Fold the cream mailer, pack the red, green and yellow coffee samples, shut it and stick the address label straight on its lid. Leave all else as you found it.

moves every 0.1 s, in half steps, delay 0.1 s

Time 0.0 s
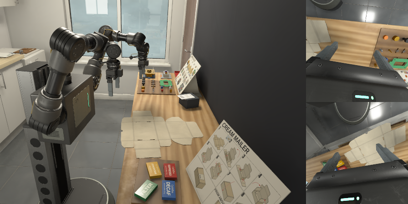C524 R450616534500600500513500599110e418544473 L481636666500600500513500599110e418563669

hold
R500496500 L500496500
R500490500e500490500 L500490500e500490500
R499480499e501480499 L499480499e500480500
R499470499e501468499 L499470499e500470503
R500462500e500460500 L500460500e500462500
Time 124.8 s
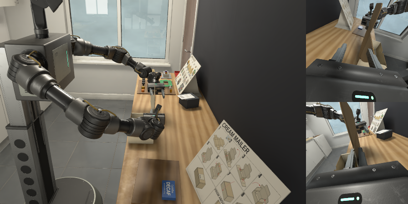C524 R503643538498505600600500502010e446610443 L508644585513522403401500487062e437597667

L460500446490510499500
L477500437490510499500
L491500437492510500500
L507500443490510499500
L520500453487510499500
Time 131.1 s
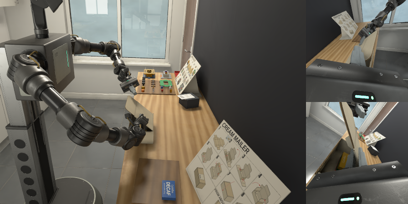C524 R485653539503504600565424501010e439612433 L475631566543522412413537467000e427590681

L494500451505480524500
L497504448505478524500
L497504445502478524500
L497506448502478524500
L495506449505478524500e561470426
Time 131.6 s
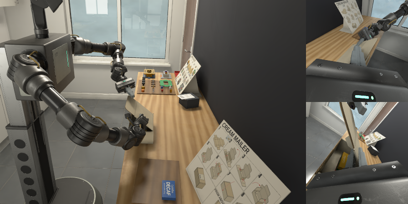C524 R485653539503504600565424501010e439612433 L473631552552535422415518451000e439589668

L495506446505478524500
L495504446505480524500
L495504446504478525500
L494506451504478523500
L489514465503486514500
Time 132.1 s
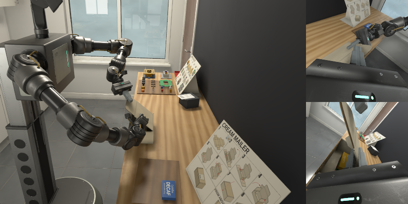C524 R485653539503504600565424501010e439612433 L472632538557550435424503435000e455574642

L480524481
R500504500500500503500 L474534495
L473540499
L479544499e490570510
L486548498e485574513
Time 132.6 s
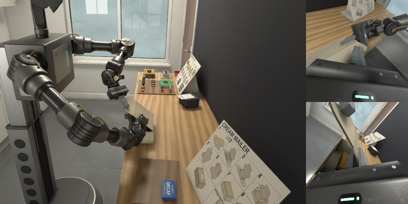C524 R484653539503504600564423501011e439612433 L467639535558553438427501432000e456579637

L497548500e482570519
L507544501e482560516
L517540502e486542512
L521540501e489534509
L527536501e492524506
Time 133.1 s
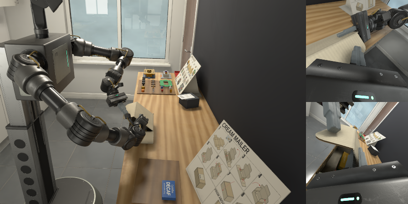C524 R485653539504504600565424501011e439612433 L467650534558553438426500432000e452597640

L528530502e494516503
L526524502e496510502
L520518502e497506500
L514510502e500500500
hold
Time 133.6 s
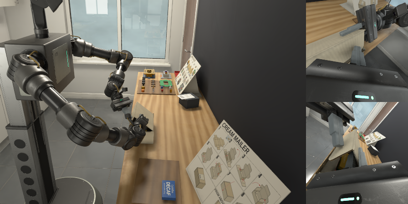C524 R485653539503504600565424501011e439612433 L473655534557553437426500433000e451599641

L507506501
hold
hold
R494510500503500491500 L502522504
R490520502504502479500e500508508 L499538507
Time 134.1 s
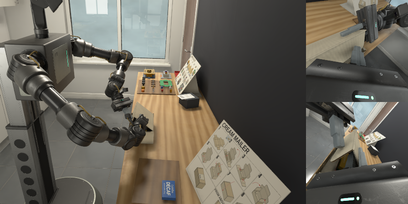C524 R485654539503504600564423501011e439613433 L473656534557553437426500433000e451600641

R489524503502502477500e506506514 L497536509
R490520502502500480500e505502510 L500524506
R492518500502498486500e505506513 L500516503
R493516499501498490500e507500512 L500504506501500501500
Re506502511 L494472521509504508500
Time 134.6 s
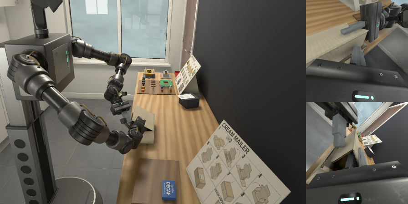C524 R483658539505503600546411500011e441612436 L471663535557553437426500433000e449605641

L493442540517506514500
L503440547519506515500
L516456542516506512500
L521462539515506511500e509402508
L525470537513506512500e502414507
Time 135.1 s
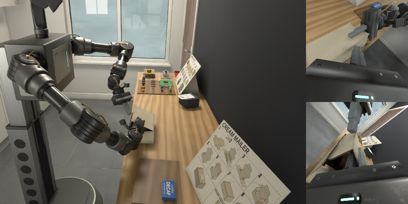C524 R482658539505503600545410500011e442612436 L471652543549565442423501437000e454582644

L534502537518506516500
R497506500502500504510 L536536531522508518500
R498506496502500504508 L526532519516506512500
R500504486502500507500
R503496456
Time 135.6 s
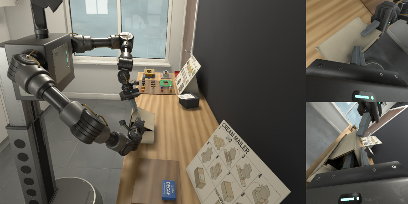C524 R482659538505502600546411500019e441613436 L479653552536579450419500441000e454569643

R500496426 L499502501
R496490411
R489478413 L497506500
R482458423 L491522497
R480444437 L484538499
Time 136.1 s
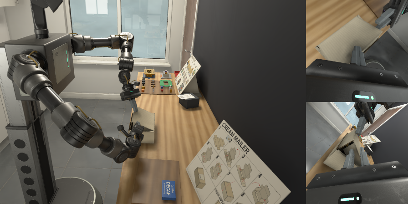C524 R481656518505502600547412500019e434606421 L478654552536579450419500441000e454570643

R485460464 L484546499
R493484488 L487546499
L492540500
L496532502
L499520501
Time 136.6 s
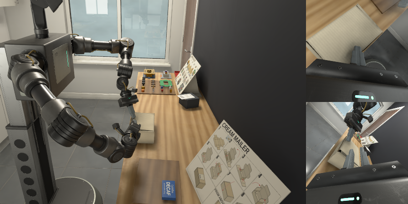C524 R478649512505502600547412500019e431601416 L475665552536579450419500441000e454580643

hold
hold
hold
R501462501 L500462500e506460500
R501430501497504503495 L500428503496496502510
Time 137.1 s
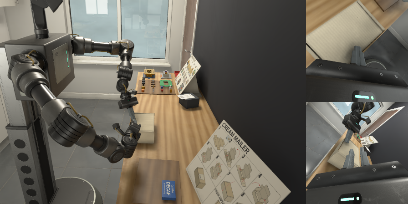C524 R478646512505502600548412500019e431600415 L475664552536579450419500441000e454578643

R499440499489518523500 L506432520478482509508
R496476499482534543492e473446461 L514460541460466517511
R499496501478542553500e475448465 L522476556450458521500
R500500503475544556500 L525478559447456522509
R497502497475544556500 L526478557446456523500
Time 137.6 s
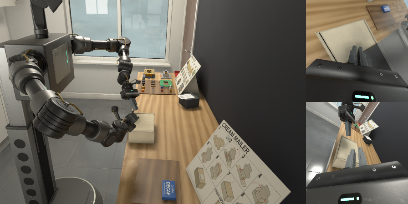C524 R478639512526520595572431495011e426588408 L478653560541567438438471427006e447579659

R496500493475544556497 L524476553447456522513
R493502493475544556500 L524478553447456522500
R493500496475544556495 L525478556447456522511e438538552
R493500496475544556500 L526478560447456522500e442530544
R491502495474546557500 L525478561447456522504e446530537
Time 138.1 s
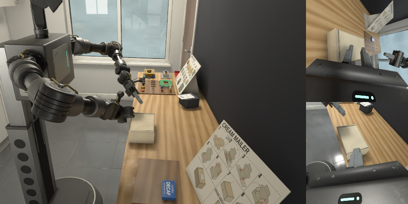C524 R476639511540561569592475469000e429570409 L486646577558543431482424438024e426593681

R488502492474546557500e559400572 L526480560447456522500
R488498492475542553500e555402582 L526478560447456522503
R491498495483526533500 L525478561448456520500
R497500497493510513500 L522482559453460519500
L514488535469474512500
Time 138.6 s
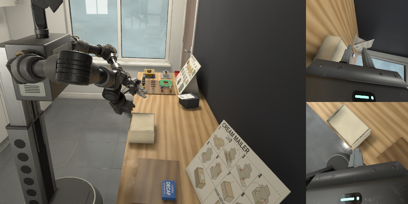C524 R474639509531583547584500445000e439552422 L492641593577525442517403480031e414599687

R500502497500500500500
hold
L500500500500500500500
hold
hold
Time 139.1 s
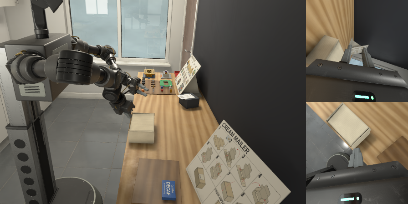C524 R474639509531583547584500445000e439552423 L493640595579524444520403486031e414600687

hold
hold
L500500497
R501500499 L500498497
hold
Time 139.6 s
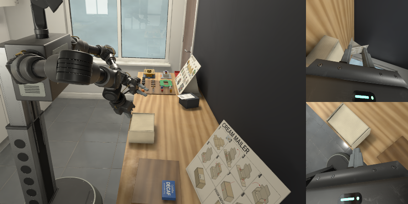C524 R474639509531583547584500445000e439552423 L493640594579524444520403486031e414600687

R499500499
hold
hold
L524506536499490499500
L549510571497482497500
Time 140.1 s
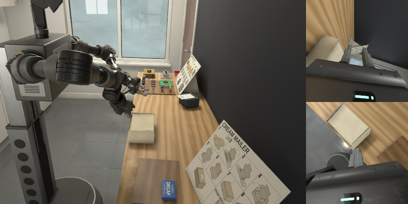C524 R474639509531583547584500445000e439552422 L495640597581524446520403487031e413600687

L558514587496478499500
L558512587496478499500e497494503
L557512586497478497500
L557512583497478497500
L557514586496478499500
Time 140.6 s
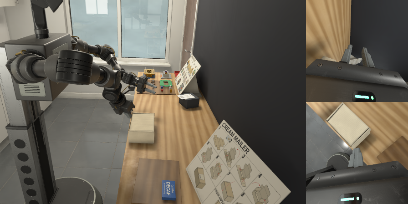C524 R474639509531583547584500445000e439552422 L510644619590520462520402494031e412600688

L557512586496478499500
L555512584497478497500
L557512586497476497500
L555512587497476497500e518506487
L554512586496478499500
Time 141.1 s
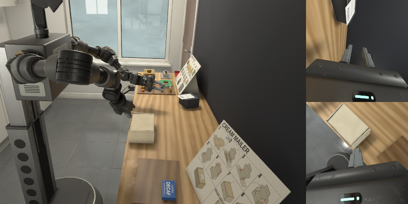C524 R474639509531583547584500445000e439552422 L526647642597517481518402502031e414602686

L555512584496478499500
L551512580497478497500
L531506551499486499500
hold
L500498500
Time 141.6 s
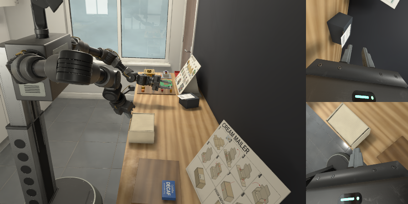C524 R474639509531583547584500445000e439552422 L536650658599516493516402507031e418605683

hold
L504506496
L522534479497506500500
L541564462496514502495
L554574457
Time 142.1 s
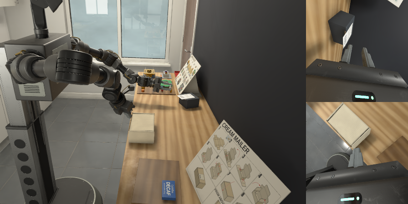C524 R473639509531583547584500445000e439552422 L540656654598516488517402507031e422610676

L557568463
L557548474501500499500
L553528487
L537510499
L517504502
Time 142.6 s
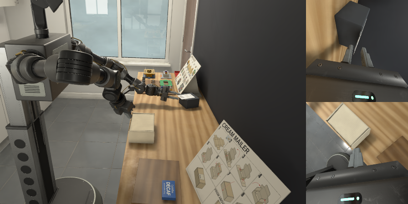C524 R474639509531583547584500445000e439552422 L553667648598515486516402507026e432621657

hold
L501498501
L500498500501500499474
hold
L500500500500500500500
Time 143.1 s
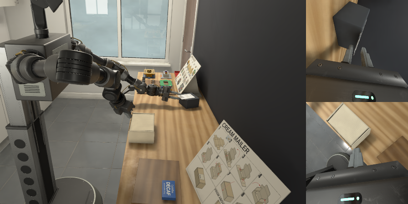C524 R474639509531583547584500445000e439552422 L555667649598515487516401506011e434622653

L500500500
hold
hold
L494482497500500500500
L489456495500500497500
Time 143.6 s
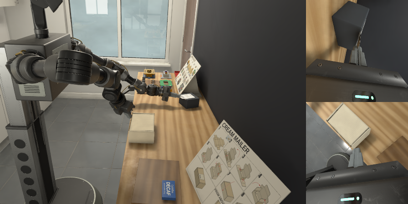C524 R474639509531583547584500445000e439552422 L554666648598515487516401506000e434621655

L477424492503500491500e480446574
L466406490505500489500
L454400493505500489500
L450408497503500491500
L465442500503502494500
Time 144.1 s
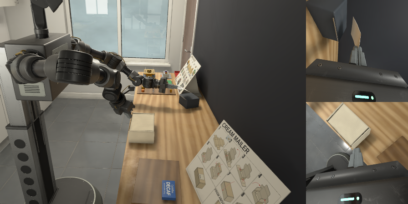C524 R474639509531583547584500445000e439552422 L545643647599507488508400503000e426607675

hold
hold
hold
hold
hold
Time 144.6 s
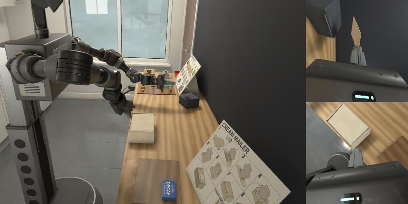C524 R474639509531583547584500445000e439552422 L543641647599506487506400502000e424605677

hold
L499500501
hold
hold
L500498500
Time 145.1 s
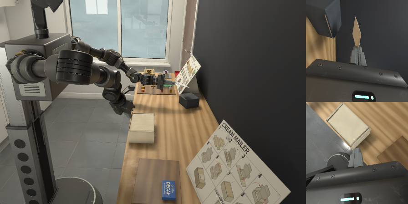C524 R474639509531583547584500445000e439552422 L543641647599506487506400502000e424605677

hold
R517504514500496500500 L487500479500502500500
R548514539499486501500 L463504440500506500500
R571520561497480503500 L445508413500510500500e490504507
R579522568496478502500 L439510407500510500500e492508503
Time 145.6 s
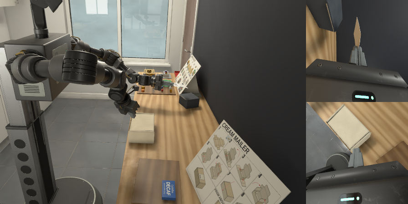C524 R482641516526584548588500453000e446554431 L536641636598506483506400502000e423606678

R577522567497476500500 L439508407499510499500e494514497
R576522565497476500500 L437508406499512499500
R558516549500484500500 L439506404500512500500
R529506524500492500500 L439506404501512499500
L439504402500512497500e506526479
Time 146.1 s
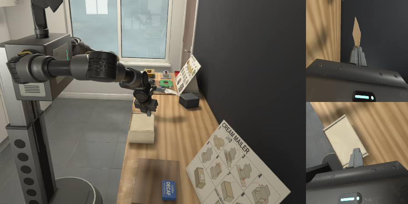C524 R499646530516585550595501468000e455558449 L520644611596506473506400501000e422611676

L436506402500512500500e509530473
L437506403500512500500e509534470
L440508406500512500500e507540466
L440506406499512499500e509542459
L437506406500510497500e508544453
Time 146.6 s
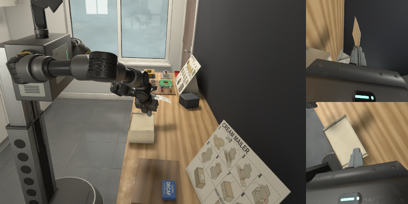C524 R499646530517585550595500468000e455558448 L503645586593506463506400501000e424620668

L437506406501510499500
L439506404500512500500
L439508404499512499500
L437508406499512499500e501550435
L437508406500510500500e501548432
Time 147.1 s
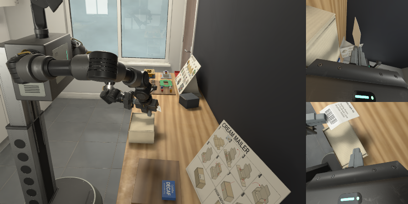C524 R498646530517585550595500468000e455558448 L487647560589505454506400500000e424633653

L439506404500510500500e495548429
L452504425501510499500e494536445
L476502464e498516473
hold
L500500503
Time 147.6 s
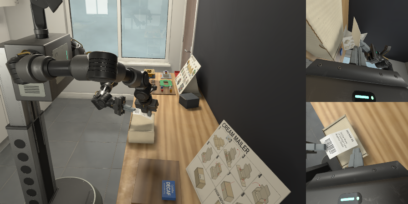C524 R498646530517585550595500468000e455558448 L477648546586505449505400499000e424641642

hold
hold
R502528524 L499536499
R503556549 L500568500
R502564562e522542559 L500568503
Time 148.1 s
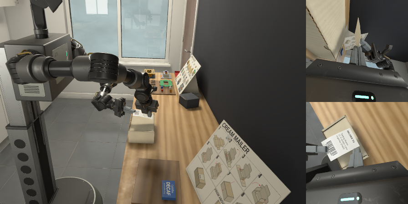C524 R499652534517585550595500468000e457562453 L477655545586505449505400499000e421643642

R501556558 L502548504499498501500
R498546540 L499532501
R496542519 L497520497500500500500e500502494
R499536507 L499510499
R501532501
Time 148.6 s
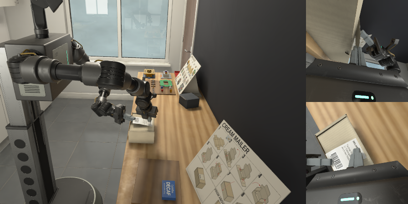C524 R499663544517585550595500468000e460570462 L477664546586505449505400500000e419645640

R500520500 L501500501
hold
hold
L499492499500500500513
L497486500
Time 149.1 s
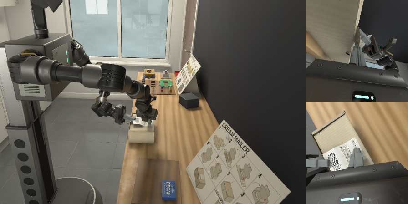C524 R499666544517585550595500468000e460573463 L477663546586505449505400500000e420644640

L492488500
L482494502
L465498500
R497502500 L446500505
R483490501 L432490526e443526529
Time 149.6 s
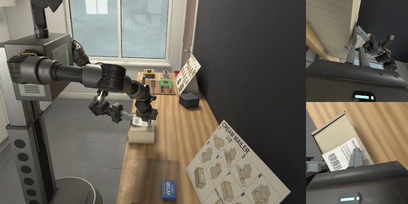C524 R499666544517585550595500468000e460573463 L469662546586505449506400500014e416647641

R465478500500500500500 L428480545e427522549
R456482500 L450482536e446512537
R459502500 L481490515
R474518498
R491524497
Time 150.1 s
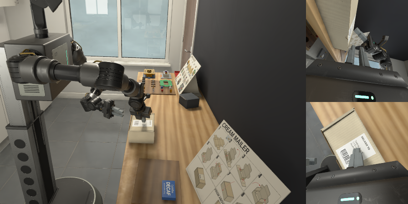C524 R490665544517585550595500468000e460572460 L459658553586505449505400500014e405650648

R497516500 L501502499
R496500502
R479480502
R466462501
R459476500
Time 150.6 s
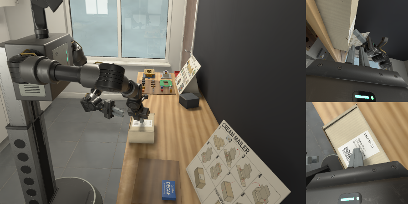C524 R486663544517585550595500468000e459570458 L459659553586505449505400500014e405650648

R459504500
R472526501
R489532500
R497524500
hold
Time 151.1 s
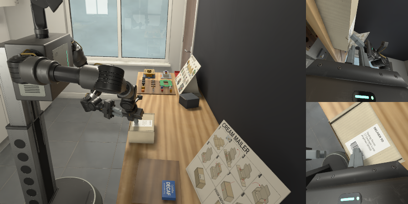C524 R480667544517585550595500468000e459573457 L459659553586505449505400500014e405650648

hold
R497470489500500500522e497468492 L481472526500500500535e500498500
R495436476499500501540 L465444552500500500540e457492555
R496422461500500500540 L457432567500502500540e437484573
R493428452500500500540 L457434564499500499540
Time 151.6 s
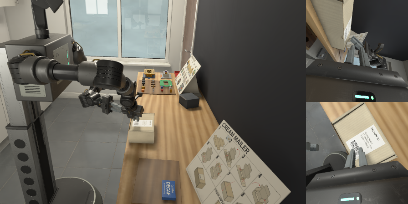C524 R479656539517585550595500468026e457563452 L454650561586505449506400499030e399648657

R495442438500500500534 L473458538499500499530
R499454428 L493484513
R502466419
R499474422
R497482453
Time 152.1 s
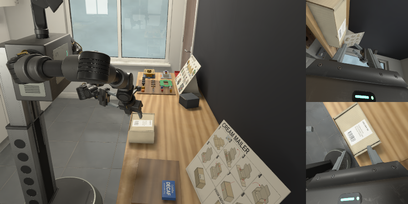C524 R479645520517585551595500468060e448555434 L451644566586505449505400500060e396646662

hold
R501500501
hold
hold
hold
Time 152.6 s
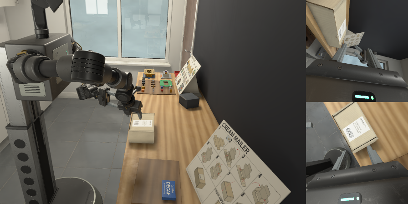C524 R479644519517585550595500468060e447555432 L450644567586505449505400500060e395646662

L497498497
L499500499
hold
hold
hold
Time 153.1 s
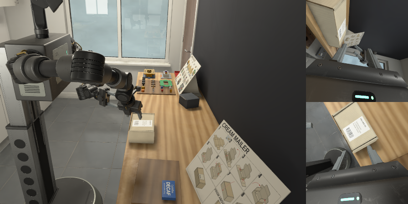C524 R478644519517585550595500468060e447555432 L450644566586505449505400500060e395647662

hold
hold
hold
hold
hold
